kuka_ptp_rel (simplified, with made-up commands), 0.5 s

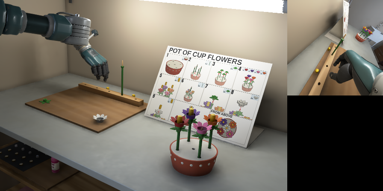R joints 75 35 -88 67 50 -103 146, 633 -317 97, 19 -8 -98, -35 -94 1, 13, tips 15 27 125, 15 66 126, 6 44 74, -10 41 66, -22 39 60. Torso joints 754. Base. Camera -699 -898 543, 90 26 -34, 29 -96 3

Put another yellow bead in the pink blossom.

PTP_REL {A1 -1.00, A2 -9.18, A3 0.12, A4 -19.58, A5 -1.68, A6 8.26, A7 -7.43}
GRIP(12.7)
